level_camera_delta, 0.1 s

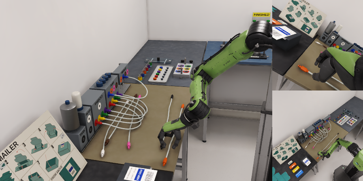R 100 790 1067, -11 99 -3, -95 -10 29, 26, tips 15 26 124, 24 67 125, 6 68 125, -10 40 66. Base. Camera 1720, -3 43 90, 100 6 0

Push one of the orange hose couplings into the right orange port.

R487526486498499496489t501507499i499498499m500498499r500500499 B500500500
